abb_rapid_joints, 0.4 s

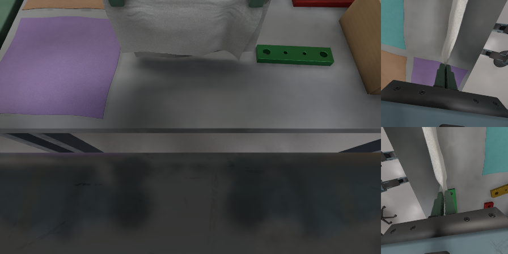R joints 139 27 -81 100 107 -103 -15, 477 -96 144, 0 0 -100, 100 1 0, 5. L joints 140 29 -82 101 108 -103 -15, 476 108 145, 0 0 -100, -100 -1 0, 2. Torso joints 311. Base. Head 0 69. Camera 200 0 325, 36 0 -93, 0 -100 0
T_ROB_R: MoveAbsJ [139.4,27.2,-81.2,99.9,107.2,-102.9,-15.0], vmax, fine, tool0;
T_ROB_R: g_MoveTo 5.4;
T_ROB_L: MoveAbsJ [140.1,28.9,-81.9,100.9,107.6,-102.9,-14.7], vmax, fine, tool0;
T_ROB_L: g_MoveTo 2.4;
Set_torso [310.6];
Set_base [0.0,0.0,0.0];
Set_head [0.0,68.7];

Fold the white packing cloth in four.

T_ROB_R: MoveAbsJ [139.4,27.3,-81.3,100.0,107.2,-102.8,-15.0], vmax, fine, tool0;
T_ROB_R: g_MoveTo 4.4;
T_ROB_L: g_MoveTo 0.0;
Set_base [0.0,0.1,0.0];
Set_head [0.1,68.6];
